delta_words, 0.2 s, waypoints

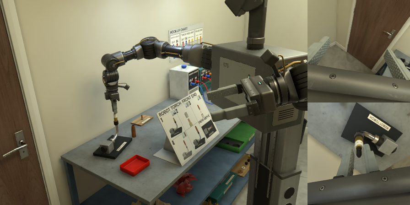R -260 621 1479, 0 100 0, 36 0 -93, 20. L 126 250 597, -96 25 11, 11 -2 99, 110. Camera 1688, -2 37 93, 100 6 0

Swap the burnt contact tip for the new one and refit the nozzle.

R down 1 cw 34 L away 1
